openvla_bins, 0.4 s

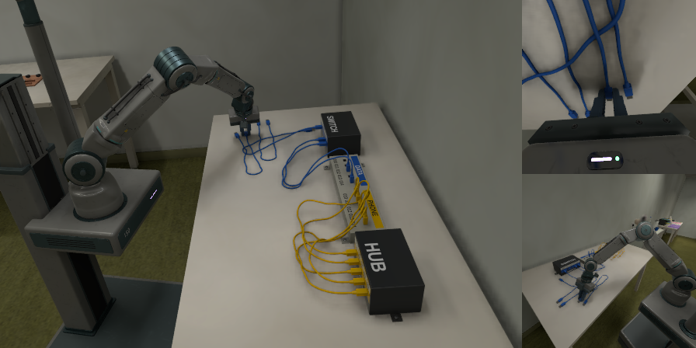R -59 -162 1750, 4 56 83, -99 13 -5, 13. Base. Camera 816, -8 -84 -54

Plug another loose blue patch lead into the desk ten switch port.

130 118 120 127 130 131 0 128 128 128
